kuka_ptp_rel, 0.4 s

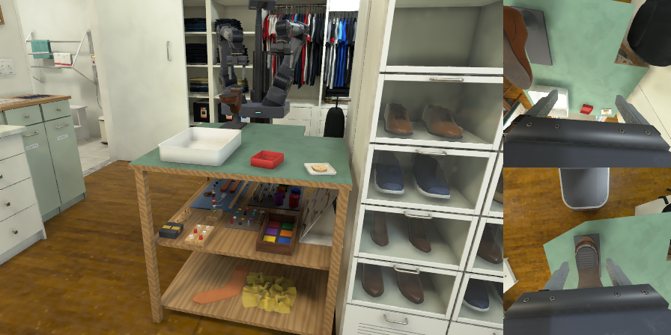R joints -45 35 -15 74 -8 83 31, 457 2 1104, 0 0 -100, -4 100 0, 70. L joints -4 8 6 85 -27 67 17, 507 266 1173, 40 4 -91, -10 100 0, 110. Torso joints 510. Base. Camera 2303 627 1243, -90 -26 -34, -28 96 1

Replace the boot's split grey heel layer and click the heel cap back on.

R: PTP_REL {A1 0.85, A2 0.91, A3 -0.05, A4 0.98, A5 0.06, A6 -1.96, A7 -0.51}
